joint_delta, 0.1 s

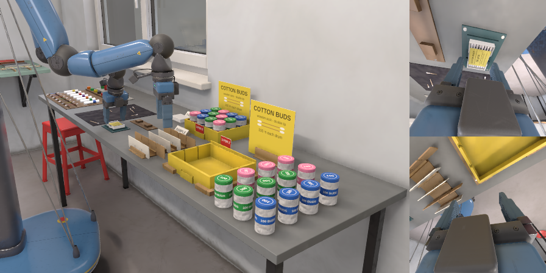R joints 26 16 89 0 -105 -26, 483 -416 162, 0 0 -100, 0 -100 0, 94. L joints -34 0 85 -9 -98 -37, 354 74 39, -9 25 -97, -94 -34 0, 63. Torso joints 736. Base. Camera 275 -1599 511, 26 91 -32, 96 -28 -1

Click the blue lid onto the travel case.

R500500501500500500500 L515479568516480481526 B500500500
